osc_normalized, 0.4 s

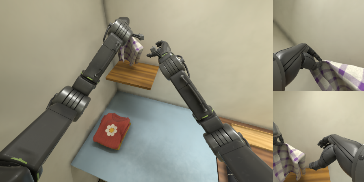R 688 -22 526, 66 61 -45, 75 -55 36, 63, tips 13 2 104, 17 78 105, 3 78 105, -11 78 102, -23 79 90. L 768 115 573, 66 8 -74, -74 -8 -67, 0, tips 9 -34 104, 14 -46 104, 5 -37 54, -8 -36 48, -19 -35 43. Base. Camera 136 7 810, 69 6 -72, 9 -100 0

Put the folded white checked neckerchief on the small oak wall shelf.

[0.030, 0.107, -0.070, 0.195, -0.222, 0.009, -0.59, 0.000, 0.000, 0.000, 0.000, 0.000, 0.000, 0.000, 0.000, 0.000, 0.000, 0.000, 0.000, 0.000, 0.000, 0.000, 0.000, 0.000, 0.000, 0.000, 0.000, 0.000, 1.00, 0.000, 0.000, 0.000, 0.000, 0.000, 0.000, 0.000, 0.000, 0.000, 0.000, 0.000, 0.000, 0.000, 0.000, 0.000, 0.000, 0.000, 0.000]
